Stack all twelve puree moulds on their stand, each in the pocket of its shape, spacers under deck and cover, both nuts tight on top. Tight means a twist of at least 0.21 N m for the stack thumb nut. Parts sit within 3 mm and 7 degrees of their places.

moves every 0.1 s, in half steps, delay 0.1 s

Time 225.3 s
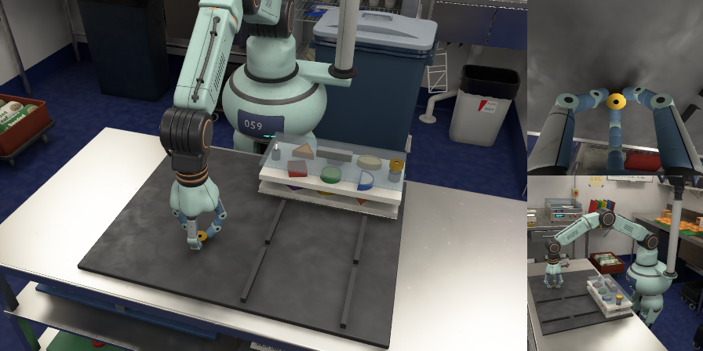C538 R469667417500600500583500444024t500481646i518510646m483510646e489567494

R504490505500496500500
R511474514500492500500
R522460529500478500500
R531454544500460500500
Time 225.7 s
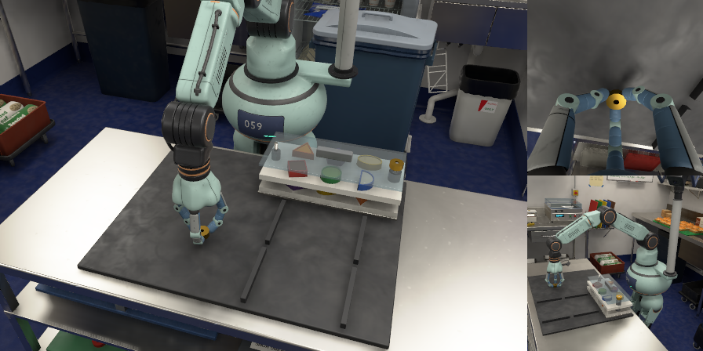C538 R472662421500600500587500451024t500481646i518510646m483510646e490561497

R541454557500442500500
R550454568500428500500
R555456571502422499500
R555458571502422499500
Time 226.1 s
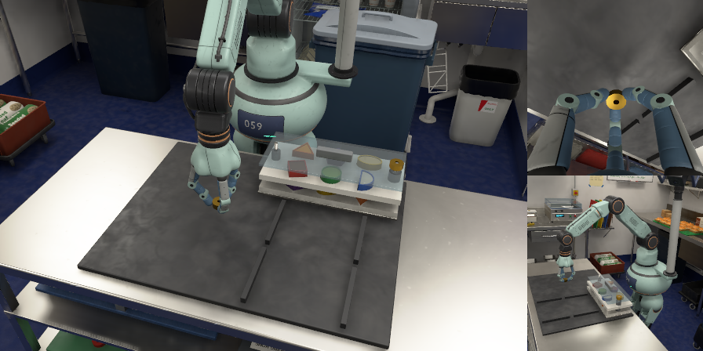C538 R482652434500600499600500499024t500481646i518510646m483510646e496545508

R554462570502422499500
R552464571500420500500
R553464573501420502500
R556464573503420500500
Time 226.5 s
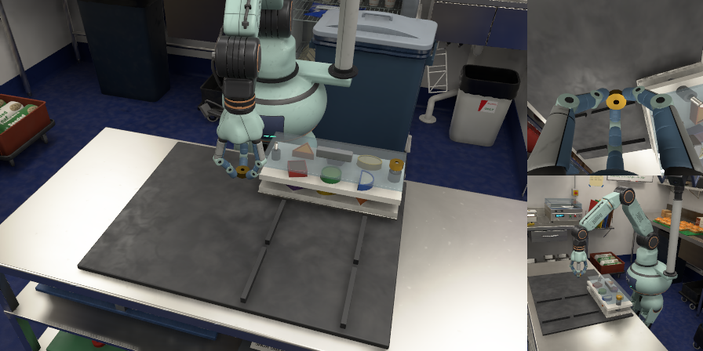C538 R494644450499600499583502555024t500481646i518510646m483510646e502532522

R555464571502422499500
R551466567502426499500
R544470560502438499500
R539474551502456499500
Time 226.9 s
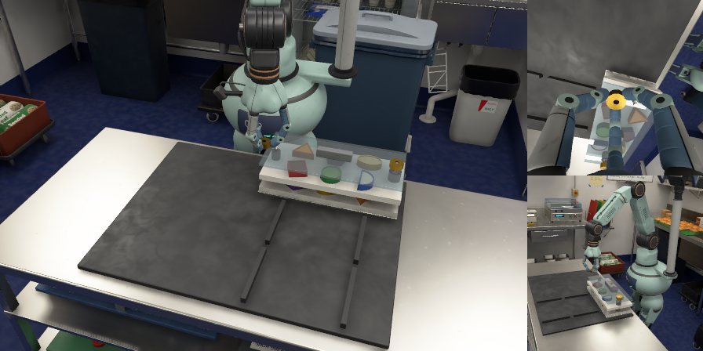C538 R505637464499600499543502590024t500481646i518510646m483510646e506524536

R531478540502472499500
R521486527503484500500
R511494514501492502500
R502498503500498500500
